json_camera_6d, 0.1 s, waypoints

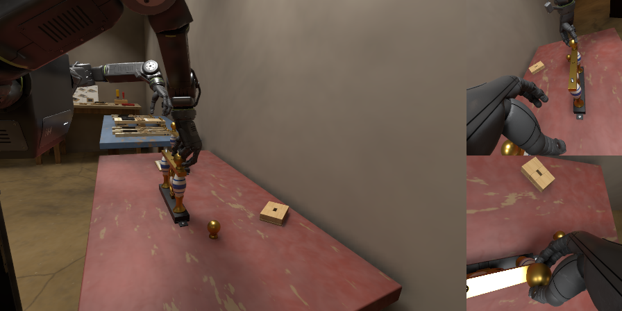R -149 8 677, -54 73 42, 75 64 -15, 27, tips 10 17 104, 21 56 105, 6 57 105, -8 36 47, -18 35 43. L -306 -176 970, -21 98 0, -87 -18 46, 58, tips 12 -4 104, 20 -74 105, 5 -74 105, -8 -34 56, -18 -33 50. Camera 386, 7 -96 -27
{"right": {"position": [-0.149, 0.008, 0.677], "rotation": [0.381, -0.232, 0.895, 0.751, 0.642, -0.153], "gripper": 0.027, "thumb": [0.010, 0.017, 0.104], "index": [0.021, 0.056, 0.105], "middle": [0.006, 0.057, 0.105], "ring": [-0.008, 0.036, 0.047], "little": [-0.018, 0.035, 0.043]}, "left": {"position": [-0.306, -0.176, 0.970], "rotation": [-0.450, -0.100, -0.888, -0.868, -0.184, 0.461], "gripper": 0.058, "thumb": [0.012, -0.004, 0.104], "index": [0.020, -0.074, 0.105], "middle": [0.005, -0.074, 0.105], "ring": [-0.008, -0.034, 0.056], "little": [-0.018, -0.033, 0.050]}}

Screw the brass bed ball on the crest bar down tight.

{"right": {"position": [-0.149, 0.008, 0.675], "rotation": [0.512, -0.197, 0.836, 0.696, 0.665, -0.270], "gripper": 0.013, "thumb": [0.017, 0.047, 0.094], "index": [0.018, 0.041, 0.100], "middle": [0.005, 0.041, 0.099], "ring": [-0.008, 0.035, 0.048], "little": [-0.018, 0.034, 0.044]}, "left": {"position": [-0.306, -0.176, 0.969], "rotation": [-0.449, -0.105, -0.887, -0.868, -0.185, 0.461], "gripper": 0.058, "thumb": [0.013, -0.004, 0.104], "index": [0.020, -0.074, 0.105], "middle": [0.004, -0.074, 0.105], "ring": [-0.008, -0.034, 0.054], "little": [-0.018, -0.032, 0.050]}}
